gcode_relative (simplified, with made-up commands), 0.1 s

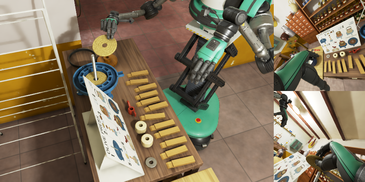R 589 -219 280, 69 62 -37, 28 24 93, 5, tips 15 38 124, 24 59 125, 6 58 126, -10 43 56, -22 42 51. L 555 265 374, 0 0 -100, -100 0 0, 96, tips 15 12 123, 21 -106 124, 4 -106 125, -13 -107 122, -28 -104 102. Base. Camera 1222 583 1018, -48 -47 -74, -71 70 2

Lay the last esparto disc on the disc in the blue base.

T1 G91 G1 X15.6 Y-0.7 Z8.5 A0.0 B0.0 C0.0 S0.0
